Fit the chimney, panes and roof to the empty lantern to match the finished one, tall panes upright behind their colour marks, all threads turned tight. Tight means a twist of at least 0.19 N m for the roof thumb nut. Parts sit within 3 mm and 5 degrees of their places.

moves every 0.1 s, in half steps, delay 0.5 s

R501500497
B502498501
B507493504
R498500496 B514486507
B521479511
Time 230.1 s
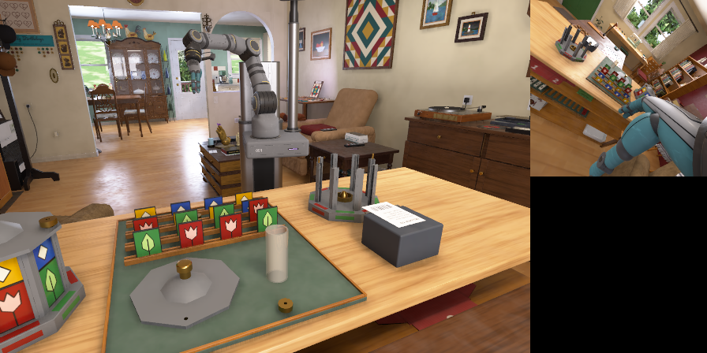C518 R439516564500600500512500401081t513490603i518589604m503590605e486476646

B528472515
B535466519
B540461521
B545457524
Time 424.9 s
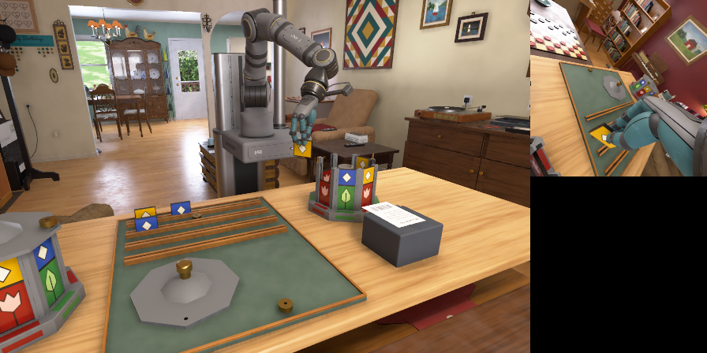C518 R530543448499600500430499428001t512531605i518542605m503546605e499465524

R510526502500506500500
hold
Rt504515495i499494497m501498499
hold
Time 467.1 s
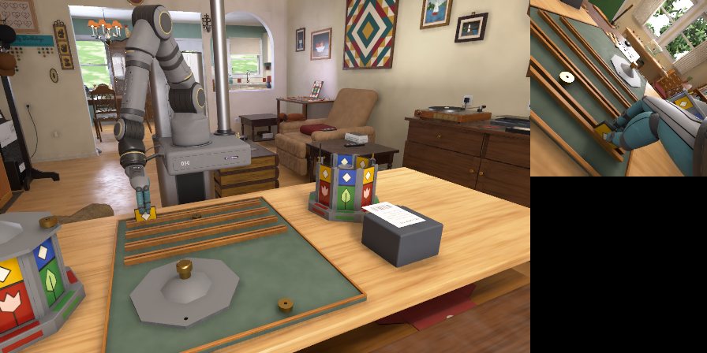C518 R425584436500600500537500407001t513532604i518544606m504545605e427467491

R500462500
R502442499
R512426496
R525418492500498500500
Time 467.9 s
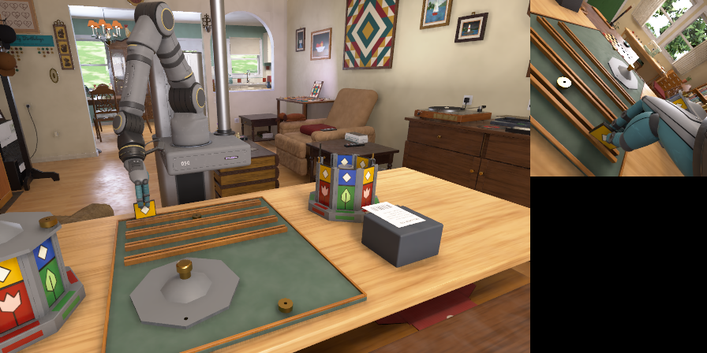C518 R425579437500600500537500407001t512531605i519542606m503545605e427464494

R637466470
R646468473500494500500
R650466477497494499500
R652464485497494499500
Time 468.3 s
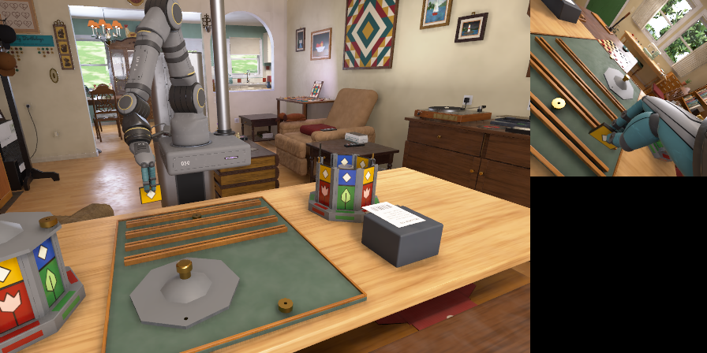C518 R433568435500600500538500407001t512531605i519542606m503545605e431459504

R649462493499494498500
R647462501499494498500
R645460511499494498500
R643460521499494498500
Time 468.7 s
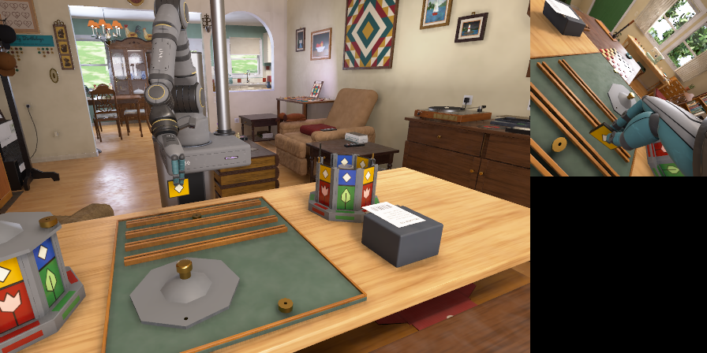C518 R453563431500600500541500409001t512531605i517543606m503545605e436458506

R643460532499494498500
R641462542499494498500
R637462553497494499500e575510563
R635460561498494501500e579516574
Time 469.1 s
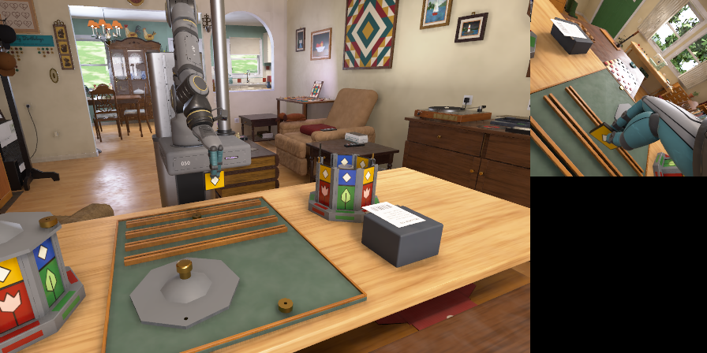C518 R476557430500600499544499410001t512531605i517543606m503545605e443458508

R633460571498494501500e582524590
R631458576500494500500e582534599
R628462583499494498500t504514495e583544608
R627464590499492498500e581558614
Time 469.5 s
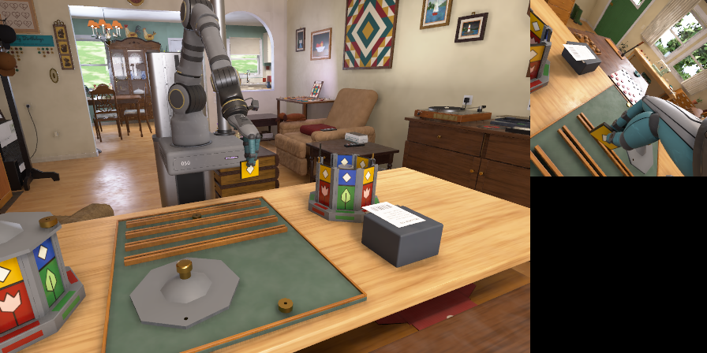C518 R497552434501600499547499412001t512531605i517543606m503545605e454459513

R622472597497492499500e576574621
R616480604497492499500e574594626
R606488605499494498500e567614625
R593492603499494498500e563636618
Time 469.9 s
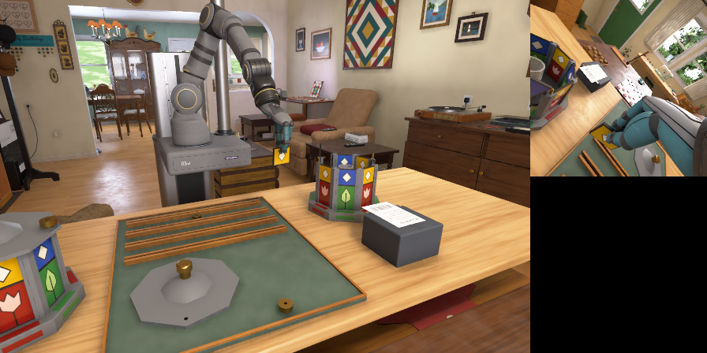C518 R517546445500600499549499413001t512531605i517543606m503545605e466462525

R578498590499494498500e554650601
R563500575e549664578
R546512555e541652549
R533526537500496500500e527626531
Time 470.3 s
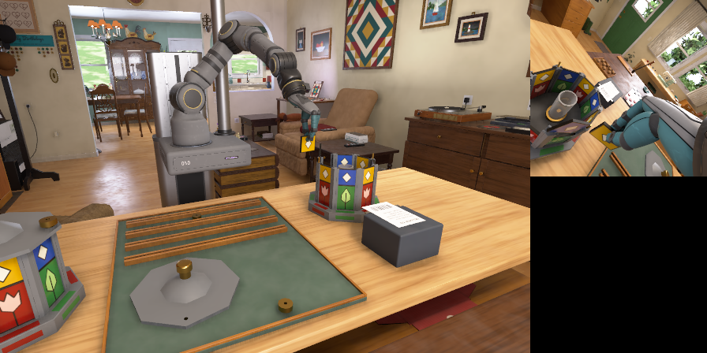C518 R535542460500600498552498414001t513531605i517543606m503545605e478472543

R517536520e516584514
R507536510e508552507
R501526502
hold
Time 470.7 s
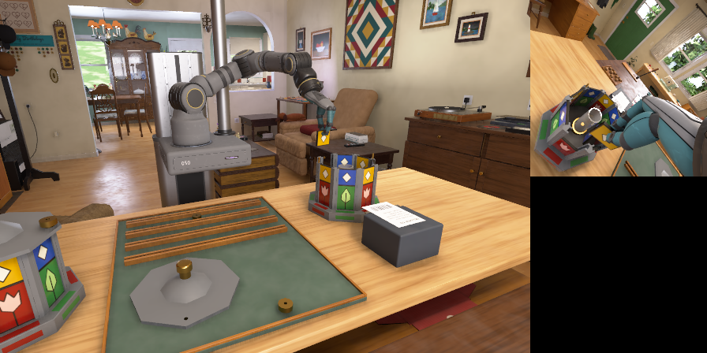C518 R547542474501600497554497416001t513531605i517543606m503545605e487493560

hold
R498502496
hold
hold
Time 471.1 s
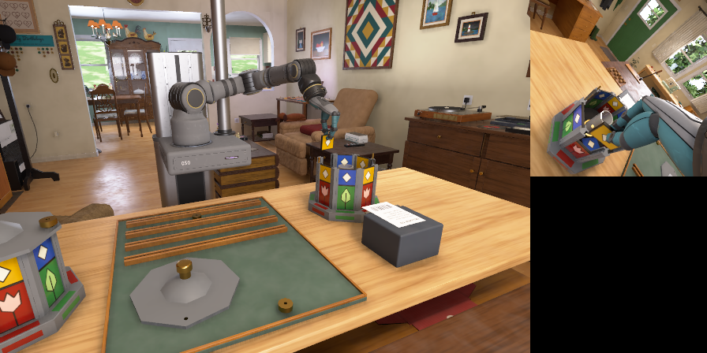C518 R551546478501600497555497416001t513531605i517543606m503545605e490509564

hold
hold
hold
R496498497
hold
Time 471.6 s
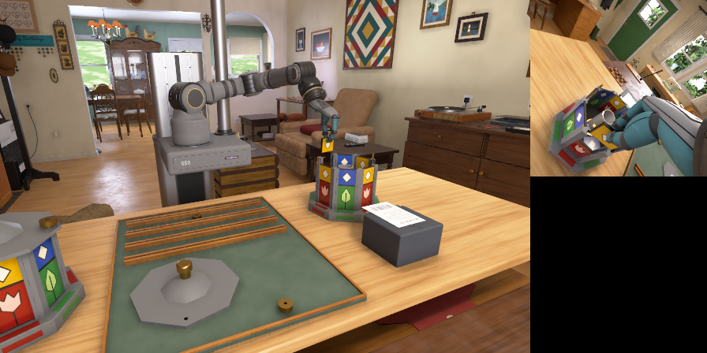C518 R550548478501600497555498416001t513531605i517543606m503545605e490511564

hold
hold
R495502496503502496500e511562495
R496502497e511572495
Re512566492
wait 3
